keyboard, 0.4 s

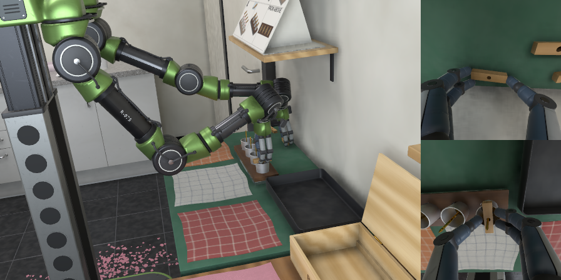R 116 612 1344, -1 100 1, 22 1 -98, 21, tips 0 -24 146, 12 15 147, -12 14 147. L 239 677 1649, 12 99 1, -12 1 99, 56, tips 0 35 145, 12 -41 146, -12 -35 146. Base. Camera 695, -4 37 93, 100 10 0

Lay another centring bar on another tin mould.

R> z8 thumb 0 2 0 index 0 3 0 middle 0 3 0 L> x17 thumb 0 -2 -1 index 0 2 0 middle 0 2 0
